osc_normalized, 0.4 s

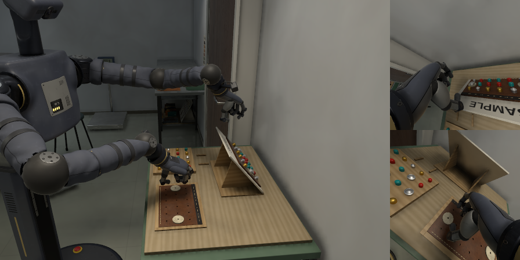R 537 0 47, -6 14 -99, 86 51 2, 28, tips 16 17 107, 16 77 108, 6 43 74, -10 40 66, -21 39 59. L 709 222 214, 0 0 -100, -67 -74 -1, 29, tips 16 -17 107, 16 -78 108, 6 -44 74, -10 -40 66, -21 -39 60. Base. Camera 782 -857 625, -19 90 -39, 98 21 1

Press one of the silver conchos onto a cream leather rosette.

[0.194, -0.261, 0.289, -0.048, -0.001, -0.200, 0.41, 0.000, 0.000, 0.000, 0.000, 0.000, 0.000, 0.000, 0.000, 0.000, 0.000, 0.000, 0.000, 0.000, 0.000, 0.000, -0.523, -0.208, 0.000, 0.012, 0.006, -0.461, 0.40, 0.000, 0.000, 0.000, 0.000, 0.000, 0.000, 0.000, 0.000, 0.000, 0.000, 0.000, 0.000, 0.000, 0.000, 0.000, 0.000, 0.000, 0.000]
